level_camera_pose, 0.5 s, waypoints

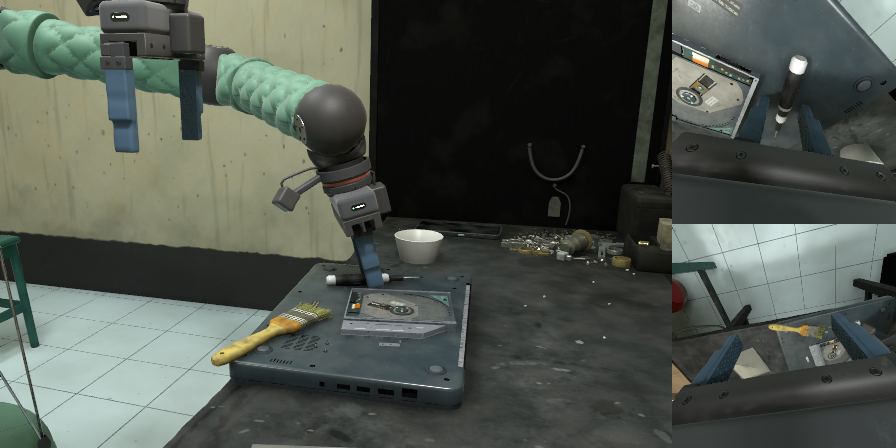R -175 55 606, 0 100 0, 27 0 96, 110. L 47 252 757, 26 97 4, -14 -1 99, 37. Camera 292, 0 24 97, 100 0 0
R456514401500600500527500596110 L512563439526597504486499599037

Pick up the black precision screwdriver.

L512562439526597504486499599000
